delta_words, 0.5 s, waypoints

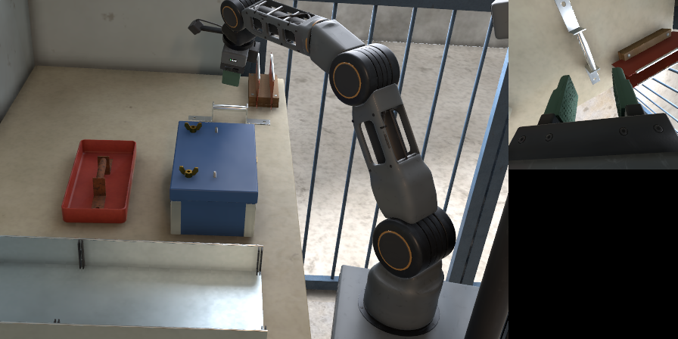R -4 683 1511, -7 92 40, 15 -38 91, 46. Base. Camera 1648, 3 53 85, 100 -6 0

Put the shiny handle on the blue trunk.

R down 54 away 5 tipaway 2 ccw 7 tipright 6
